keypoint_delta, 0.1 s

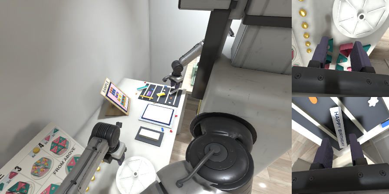R 204 696 894, 0 100 0, -59 1 81, 34. L -148 579 270, 0 100 0, 94 0 -34, 44. Base. Camera 763, -2 67 74, 100 4 0

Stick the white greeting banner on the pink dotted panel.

R499503499 L500500500500500501500500501 B500500500
